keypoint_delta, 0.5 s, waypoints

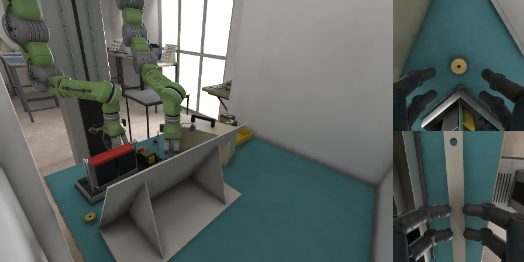R -311 461 681, 0 100 0, -78 0 63, 13, tips 18 -16 130, 18 13 130, -18 14 130, -18 -15 130. L -72 445 658, 0 100 0, 7 0 -100, 63, tips 18 39 146, 18 -40 146, -18 -40 146, -18 40 146. Base. Camera 494, 3 45 89, 100 -7 0

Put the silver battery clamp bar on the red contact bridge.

R518409448489500508509500492t500506497i500490495m500488494r500513493 L500500500501500496500500505t500500500i500500500m500500500r500500500 B500500500
